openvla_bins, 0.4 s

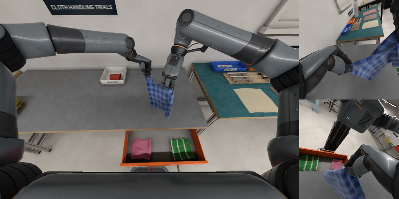R 102 -64 473, 0 62 79, -49 69 -54, 0, tips 13 37 123, 24 49 124, 6 53 126, -13 47 121. L -16 -149 607, 16 75 64, -80 48 -37, 0, tips 17 -42 124, 24 -53 125, 6 -52 126, -13 -48 121. Base. Head 0 52. Camera 1484, 0 -62 -79

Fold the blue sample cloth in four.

130 135 124 128 125 125 0 128 128 128 128 128 128 128 128 128 128 128 128 154 111 124 144 142 164 0 128 128 128 128 128 128 128 128 128 128 128 128 128 128 128 128 128
